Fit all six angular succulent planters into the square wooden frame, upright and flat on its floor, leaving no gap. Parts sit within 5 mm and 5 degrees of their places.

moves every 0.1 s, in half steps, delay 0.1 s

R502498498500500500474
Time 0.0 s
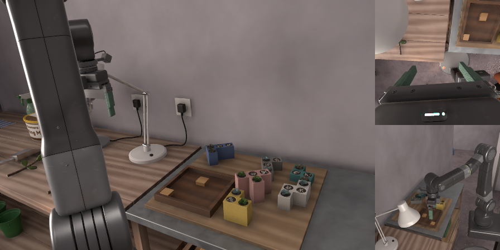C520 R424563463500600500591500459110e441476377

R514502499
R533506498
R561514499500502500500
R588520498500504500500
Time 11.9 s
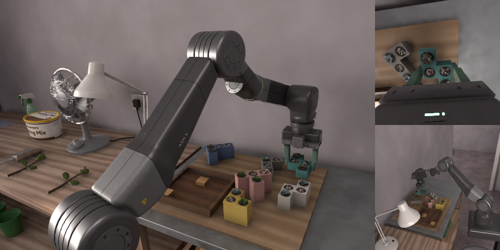C520 R578619464501600501583500444070e508515416

R398460499
R391476498
R388486499500498502500
R388492499
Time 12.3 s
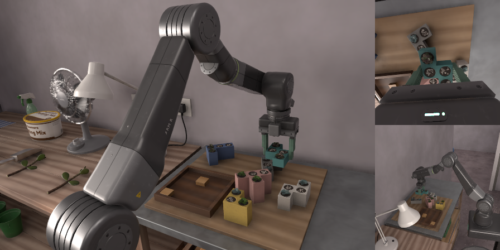C520 R557611464501600500583500444070e494502412

R388496499
R387498497500498500500
R387498497
R388500499
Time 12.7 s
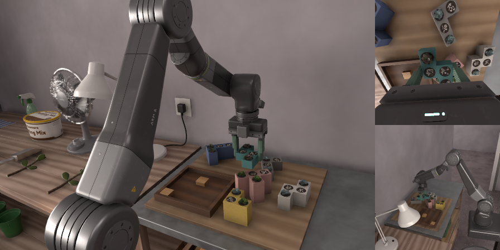C520 R536611464501600500583500445070e484496410

R390502500
R391508498
R391518498
R397528497500498500500
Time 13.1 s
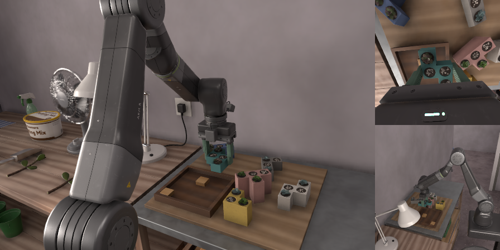C520 R512612464501600500584500445070e472490408

R417542497
R439550499
R465546500500500502500
R486532497
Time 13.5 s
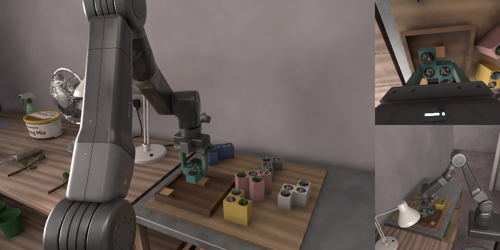C520 R492622464501600500584499446070e464492413

R497516495
hold
hold
R500498500
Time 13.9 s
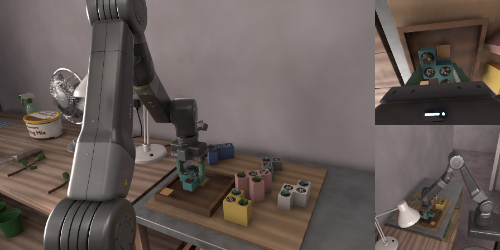C520 R491626463500600500584500446070e464493415

R500500500
R502512498
R503526496
R503530496
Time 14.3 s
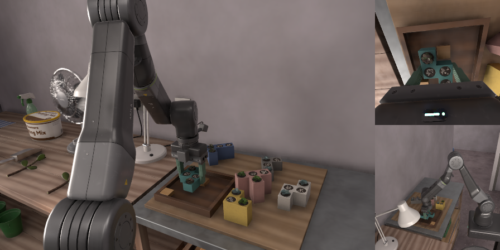C520 R492629463500600500584500446070e465495417

R500522498
R500512498
hold
hold
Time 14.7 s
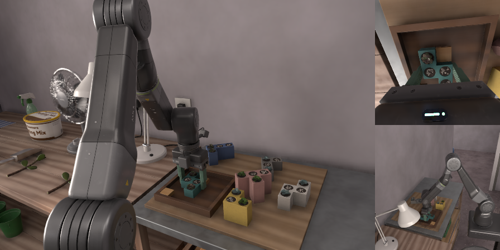C520 R492632464500600500584500446071e465497419

R500500498500500498510
R500500498500500498505
hold
R498500498500500500500
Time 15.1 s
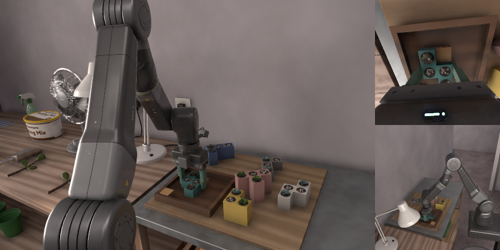C520 R492632464500600500584500446079e465497419

hold
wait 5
R500500498
R502500498
hold
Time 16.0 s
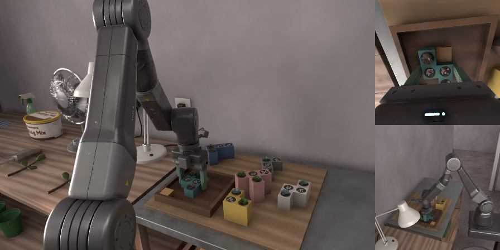C520 R492632463500600500584500446075e465497419

R502498498
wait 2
R500478498
R500456498
R508436501
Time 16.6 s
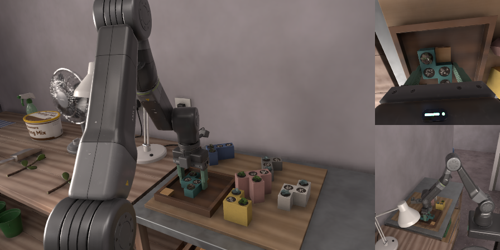C520 R492631464500600500584500446075e465496418

R523430506500496500509
R554448514500490500500
R583472524500486500500
R602488532500484500500
